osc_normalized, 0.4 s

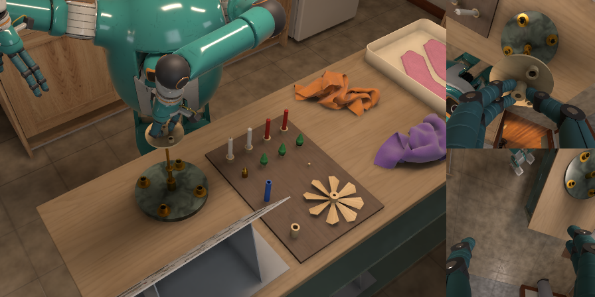R 351 -344 370, 0 0 -100, 64 77 0, 126, tips 0 -75 146, 12 74 147, -12 74 147. L 461 -10 265, -26 -16 -95, 80 -59 -12, 10, tips 0 14 145, 12 -14 147, -12 -13 146. Base. Camera 1303 39 1115, -66 8 -74, 12 99 0

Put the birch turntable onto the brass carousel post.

[0.000, 0.000, 0.000, 0.000, 0.000, 0.000, -1.00, 0.000, 0.000, 0.000, 0.000, 0.000, 0.000, 0.000, 0.000, 0.000, 0.003, -0.002, -0.407, 0.000, 0.000, 0.000, 1.00, 0.000, 0.000, 0.000, 0.000, 0.000, 0.000, 0.000, 0.000, 0.000, 0.000, 0.000, 0.000]
